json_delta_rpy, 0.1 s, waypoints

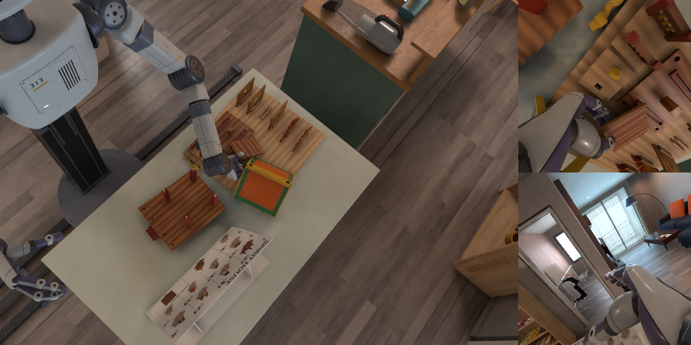R 507 -299 619, 60 74 -30, 80 -58 14, 96, tips 15 -12 123, 21 106 124, 4 106 125, -13 107 122, -28 104 102. L 509 365 58, 11 93 -35, -4 36 93, 25, tips 15 -27 125, 24 -67 126, 6 -67 125, -10 -40 66, -22 -39 60. Base. Camera 838 -230 1581, -15 36 -92, 76 64 13

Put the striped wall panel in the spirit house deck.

{"right": {"position": {"x": 0.2, "y": 0.0, "z": -0.5}}, "left": {"position": {"x": 2.4, "y": 18.3, "z": -4.3}, "rotation": {"roll": -0.5, "pitch": -0.2, "yaw": -0.5}, "thumb": {"thumb_x": -0.5, "thumb_y": 0.8, "thumb_z": -0.1}, "index": {"index_x": -0.3, "index_y": -0.3, "index_z": 0.5}, "middle": {"middle_x": -0.9, "middle_y": -0.1, "middle_z": 0.2}, "ring": {"ring_x": -0.1, "ring_y": 0.7, "ring_z": 0.1}, "little": {"little_x": 0.3, "little_y": -0.2, "little_z": 0.1}}, "base": {"forward": 0.1, "left": -0.4, "turn_left": 0.0}}
